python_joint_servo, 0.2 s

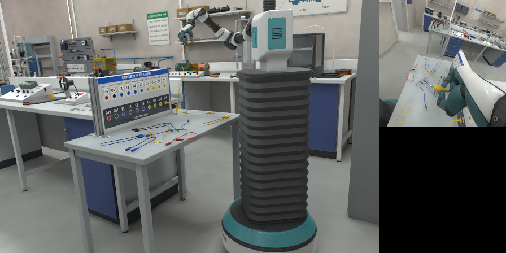R joints 35 76 113 110 -86 9, 403 -340 1267, -14 32 -94, 86 51 5, 1, tips 18 34 107, 19 56 107, 7 45 63, -10 43 56, -22 42 51. Torso joints 432. Base. Camera 568 1719 1256, -7 -97 -25, -99 8 -6
arm.servo_j([0.603, 1.321, 1.964, 1.925, -1.504, 0.149])
arm.gripper.move(0.001)
arm.move_thumb(0.018, 0.034, 0.107)
arm.move_index(0.019, 0.056, 0.107)
arm.move_middle(0.007, 0.045, 0.063)
arm.move_ring(-0.010, 0.043, 0.056)
arm.move_little(-0.022, 0.042, 0.051)
torso.move(0.432)
base.move(0.000, 0.000, 0.000)

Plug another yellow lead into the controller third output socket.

arm.gripper.move(0.000)
arm.move_thumb(0.018, 0.041, 0.104)
arm.move_index(0.020, 0.051, 0.104)
arm.move_middle(0.007, 0.045, 0.062)
arm.move_ring(-0.011, 0.043, 0.056)
